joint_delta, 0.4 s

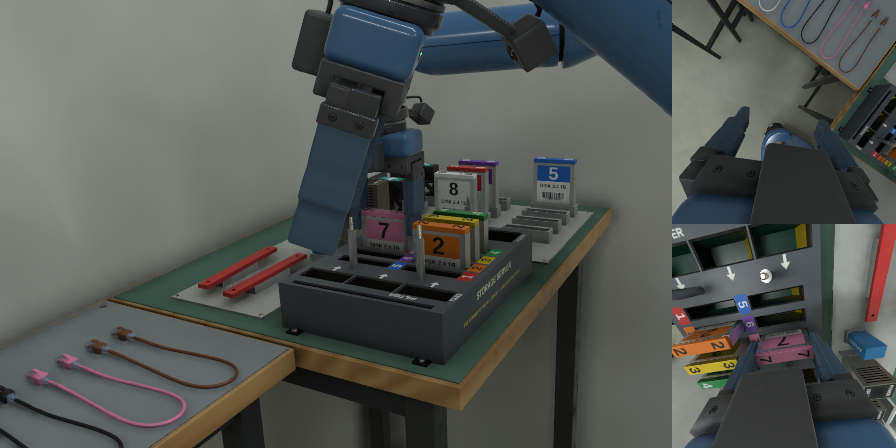R joints -19 37 51 0 -88 -71, 609 -30 92, 0 -1 -100, 100 0 0, 70. L joints 24 0 131 0 -111 0, 421 369 238, 31 14 -94, 41 -91 0, 94. Torso joints 830. Base. Camera 181 714 352, 54 -79 -29, -83 -55 -7

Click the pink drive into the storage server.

R500495506499497500490 L499502499500498500500 T499 B500500500
